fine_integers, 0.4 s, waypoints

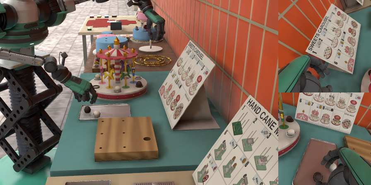R 534 -159 32, -11 32 -94, 94 34 0, 40, tips 15 19 125, 24 74 125, 6 75 125, -10 40 66, -21 39 59. L 647 280 229, 0 0 -100, -98 20 0, 24, tips 15 -28 125, 24 -67 125, 7 -66 125, -10 -40 66, -22 -39 60. Base. Camera 1356 -1191 573, -44 82 -37, 88 48 -1
53388,-15942,3206,-16328,-23269,-2929,3985,1511,1949,12463,2378,7409,12515,621,7459,12511,-960,3987,6602,-2099,3922,5945,64673,28033,22912,19875,-24300,-66,2390,1508,-2757,12473,2415,-6656,12512,669,-6637,12537,-984,-4002,6604,-2170,-3937,5980,0,0,0

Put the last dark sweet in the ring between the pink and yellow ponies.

53353,-15278,-1031,-16319,-23274,-2921,3985,1524,1925,12465,2375,7383,12512,618,7466,12508,-965,3980,6605,-2073,3925,5947,64649,28038,22889,19902,-24277,-94,2390,1521,-2749,12475,2418,-6661,12511,667,-6689,12536,-987,-3994,6599,-2153,-3939,5991,-1,0,0
